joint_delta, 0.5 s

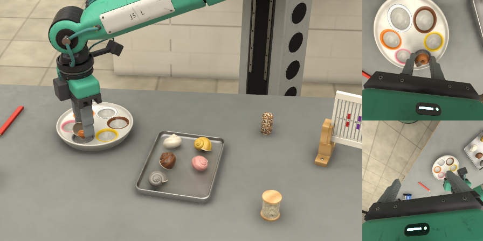R joints 111 4 -90 76 -70 96 -106, 571 93 287, 0 0 -100, 0 100 0, 110. L joints 102 30 -120 75 105 -72 30, 707 236 45, 0 4 -100, 18 98 4, 34. Torso joints 600. Camera 1185 1119 734, -52 -63 -57, -77 64 -1

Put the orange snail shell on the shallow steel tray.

R499500499500499499500500 L555586494557501467466499 T501
